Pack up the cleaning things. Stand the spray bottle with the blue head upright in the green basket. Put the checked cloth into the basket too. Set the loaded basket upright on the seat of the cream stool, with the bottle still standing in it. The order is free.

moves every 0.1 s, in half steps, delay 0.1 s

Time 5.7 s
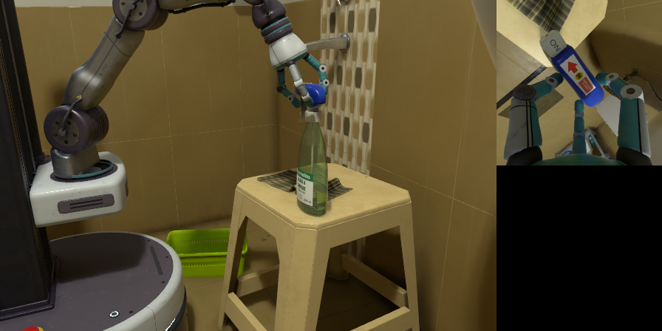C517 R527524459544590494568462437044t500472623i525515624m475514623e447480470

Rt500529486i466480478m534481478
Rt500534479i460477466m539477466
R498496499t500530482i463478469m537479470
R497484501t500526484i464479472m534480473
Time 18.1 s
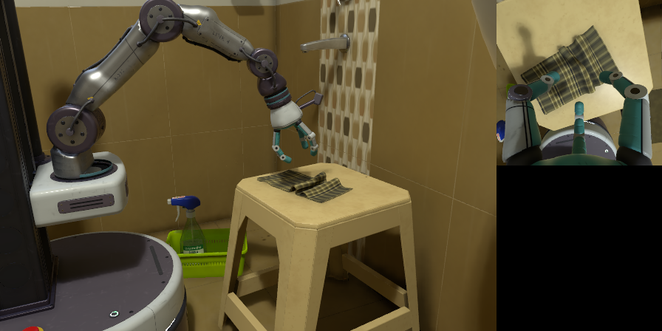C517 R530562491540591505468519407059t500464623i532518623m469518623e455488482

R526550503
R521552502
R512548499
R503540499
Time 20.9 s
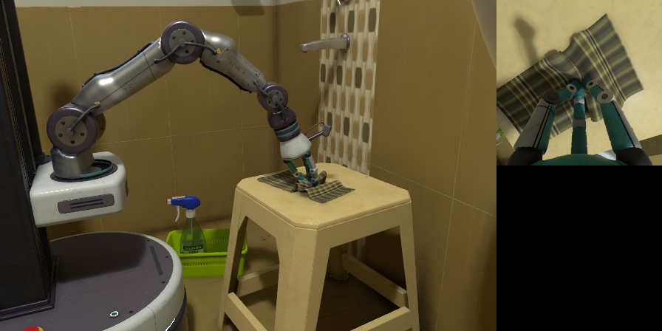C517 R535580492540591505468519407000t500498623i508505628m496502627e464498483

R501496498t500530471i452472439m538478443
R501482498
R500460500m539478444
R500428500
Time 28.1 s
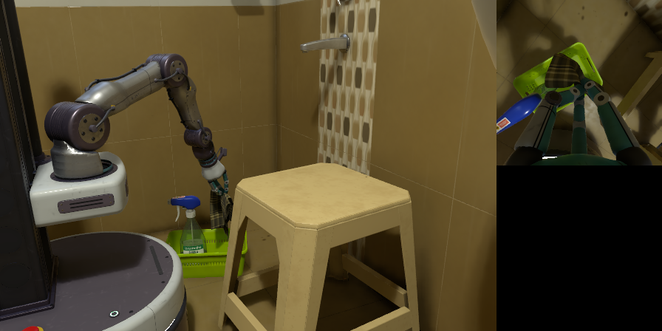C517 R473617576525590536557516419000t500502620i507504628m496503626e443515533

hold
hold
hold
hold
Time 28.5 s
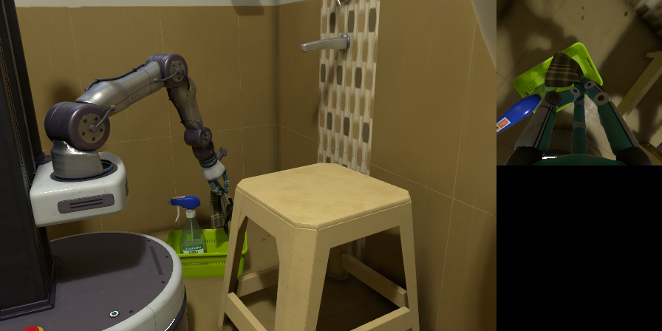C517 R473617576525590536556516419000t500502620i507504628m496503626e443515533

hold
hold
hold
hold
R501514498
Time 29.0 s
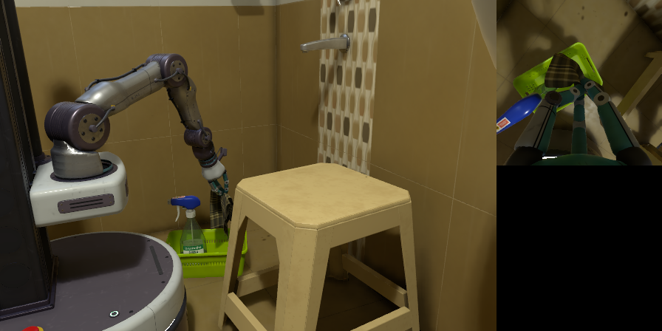C517 R473617576525590536556516419000t500502620i507504628m496503626e443515533

R501534498
R501560498
R501580498
R501594498
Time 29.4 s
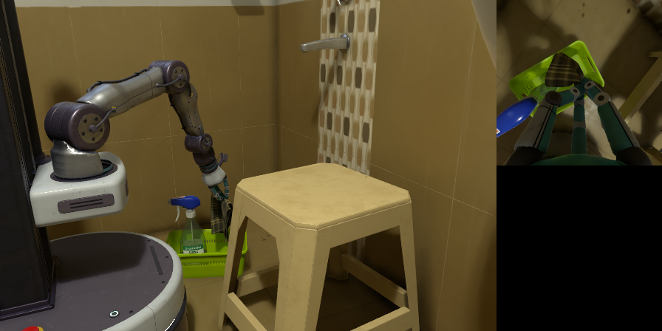C517 R474626576525590535556516419000t500502620i507504628m496503626e445526535

R501600498
R502598496
R500592496
R499588497
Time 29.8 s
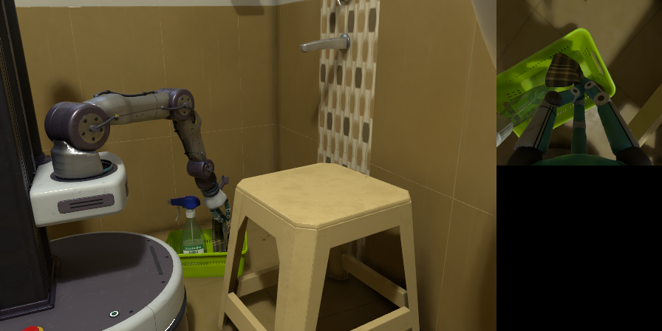C517 R474646576525590535556516419000t500502620i507504628m496503626e446546536

R499588497
R501586498
R501580498
R501564498
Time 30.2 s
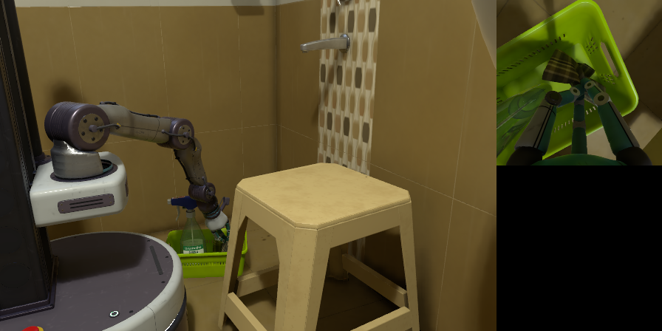C517 R474665576525590535556516419000t500502620i507504628m496503626e443566532

R499544497t500527474i453473441m539477448
R500522500t500517485i461478460m531482465
R500506500t500494498i482489482m509495487
Rt500476503i507504494m486508497
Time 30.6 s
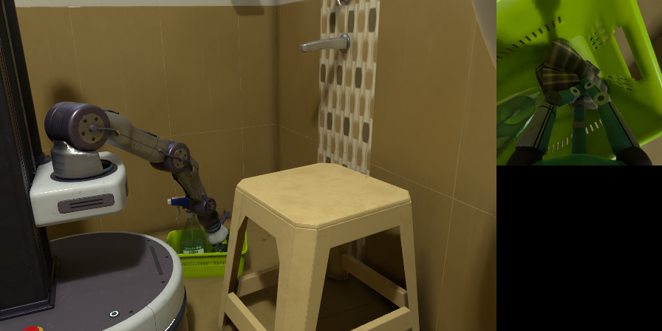C517 R474673576525590535556516419000t500502620i507504628m495503625e441574529

Rt500472504i515509495m482510498
R502498501500500500500t500470506i518510495m480511500
Rt500486501i514508499m488507501
R501498498t500498500i505503500m496502500
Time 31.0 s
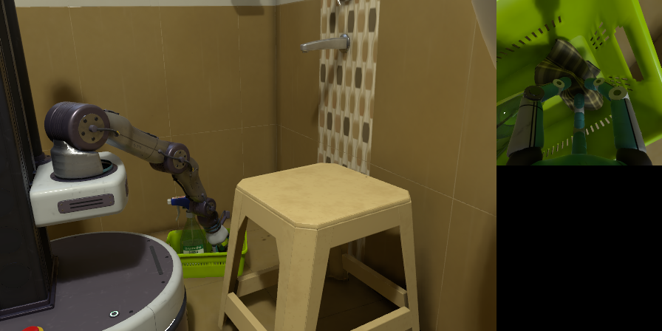C517 R474673576525590535556516419035t500474623i519511622m479512622e441575529

Ri500500501m501499500
Rt500513496i486492496m514492495
Rt500502500i499499501m501499501
Rt500510497i489494496m512493496
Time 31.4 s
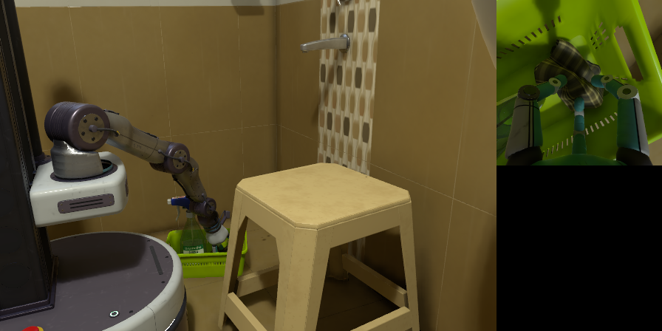C517 R474673576525590535556516419027t500479622i517510621m483510621e441574529

Rt500495502i506503502m494503502
hold
Rt500494502
hold
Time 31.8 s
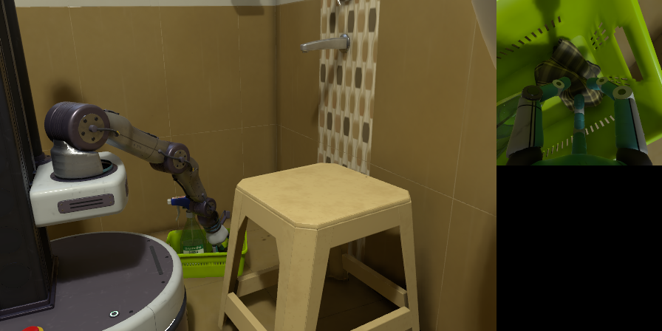C517 R474673576525590535556516419031t500477623i519511622m481511622e441574529

hold
hold
R498484499
R497464496
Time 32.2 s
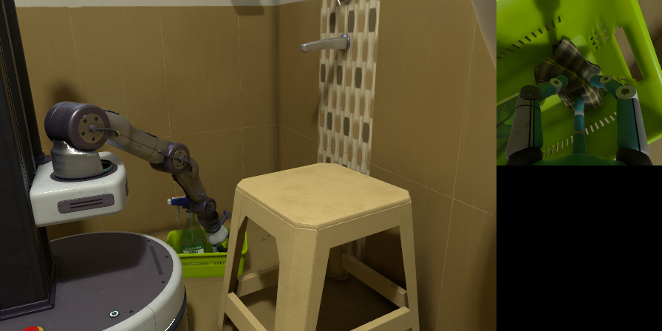C517 R474672576525590535556516419035t500475623i521512623m479512623e441573530

R495438493
R491418486500498500500t500494500i506503501m494503501
R487410473497492496500t500491500i508505501m492505501
R481416456492482493500
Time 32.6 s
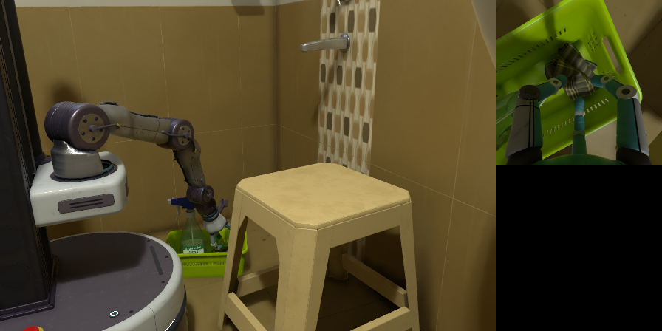C517 R472657573525590536558515420044t500471623i525514623m475514623e445553535

R471442432486464488500
R462470414480448482500
R462490416479440480500
R464498428479438480500
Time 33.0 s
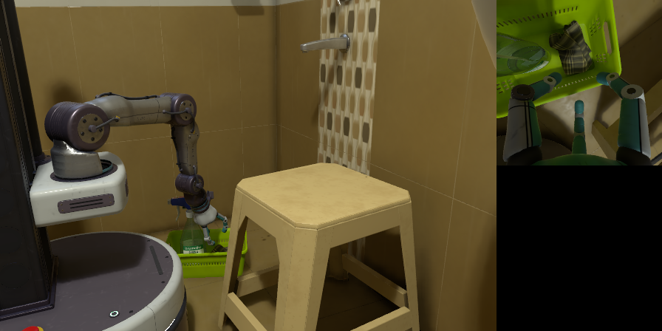C517 R465649558525591533582499442053t500467623i529517624m471517624e448541535

R470500450479436480500
R475502466481436481500
R476504480481436481500
R477504488483436482500
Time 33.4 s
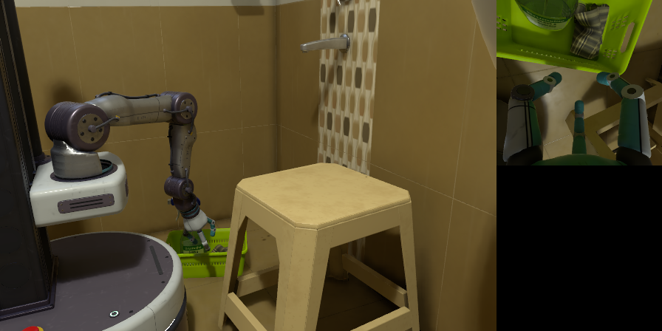C517 R459650550524592531597480486053t500467623i529517624m471517624e448541535

R481504494483436482500
R480504498484434482500
R479504500484434482500
R480504503485434481500
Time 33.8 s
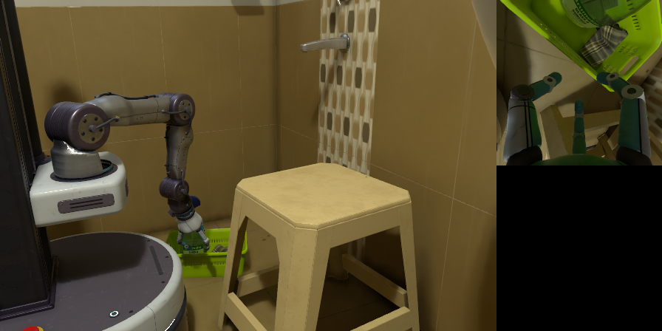C517 R454651549522593531589468533053t500467623i529517624m471517624e446542536

R481506506487436482500
R482506508486436483500
R482506508484434482500
R484504509487434482500
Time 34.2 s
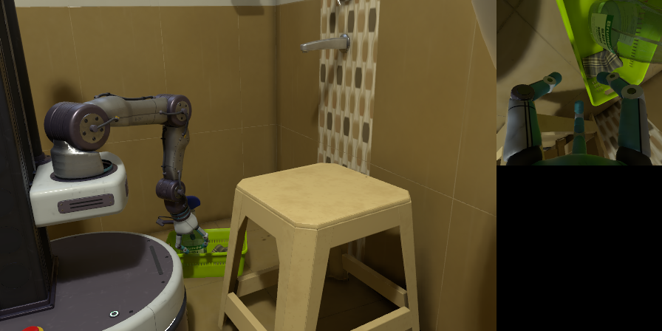C517 R451652551519593531559464572053t500467623i529517624m471517624e443543538

R483504511487434482500
R484506512489436483500
R484506512488442484500
R488504509491450486500
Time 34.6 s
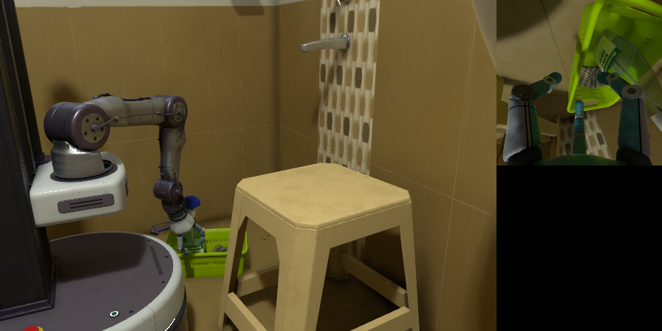C517 R447654553517594530517467593053t500467623i529517624m471517624e440544540

R492502507494462490500
R494502503497476494500
R496500503497488496500
hold
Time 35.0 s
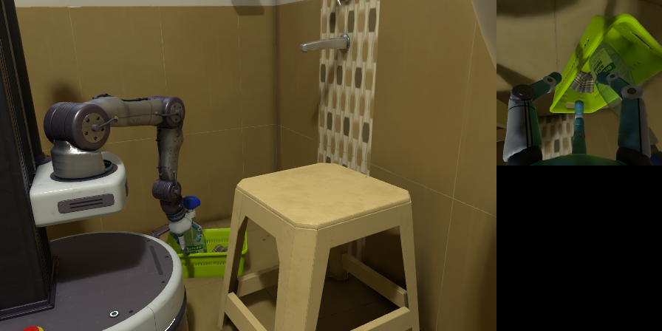C517 R446654554517594531496470595053t500467623i529517624m471517624e438544541

R500498500500500500500
hold
R501502498
R504512502
R505524507
R508538511503502499500
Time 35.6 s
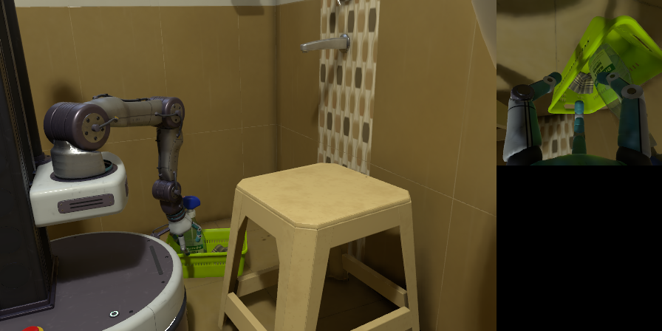C517 R446656555516594530496470595053t500467623i529517624m471517624e438547541

R510550515t500506500i494497500m506497500
R512554516t500512500i489494500m511494500
R510554515t500512500
R510550510t500510497i487492495m513492495
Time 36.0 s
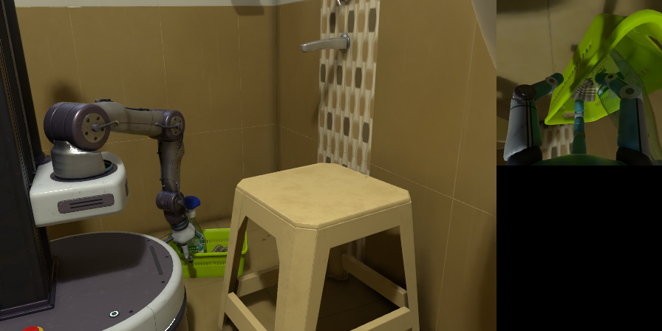C517 R448666558517593531497469595040t500474623i523513624m477513624e437558539

R510546507503502499500t500503500i497498500m504498500
R507538504t500510496i487492494m513492494
R506530501t500498501i502501501m498501501
R504518500500500500500t500498501i503502501m497502501
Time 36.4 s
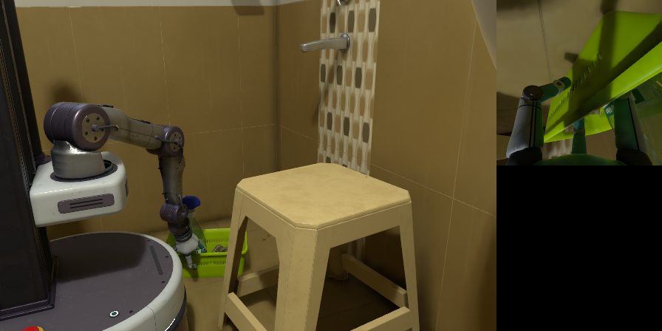C517 R449675560518593532497468595017t500483621i513507621m487507621e437566536

hold
hold
Rt500504501i497498501m503498501
Ri497498500m503498500
